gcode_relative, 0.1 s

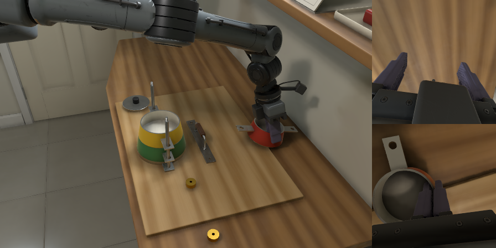R 657 -354 47, 19 -22 -96, -12 -97 20, 7. L 616 336 119, 0 0 -100, 91 -42 0, 94. Base. Camera 172 -986 673, 26 75 -61, 95 -32 0

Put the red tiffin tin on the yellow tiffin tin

T1 G91 G1 X-2.1 Y0.7 Z5.8 A-0.1 B0.1 C0.5 S0.5
